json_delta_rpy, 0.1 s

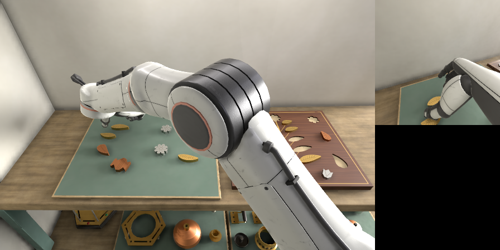R 592 641 68, 25 48 -84, 89 -45 1, 77, tips 21 0 177, 21 134 178, 9 62 106, -14 57 94, -30 55 85. Base. Camera -35 213 605, 74 19 -65, 22 -97 -4

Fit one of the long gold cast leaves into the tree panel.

{"arm": {"position": {"x": -0.6, "y": -0.2, "z": -1.7}, "rotation": {"roll": -1.1, "pitch": 0.5, "yaw": 1.3}, "grip": 0.45, "thumb": {"thumb_x": 0.1, "thumb_y": 4.7, "thumb_z": 0.1}, "index": {"index_x": 0.1, "index_y": -4.6, "index_z": 0.3}}}
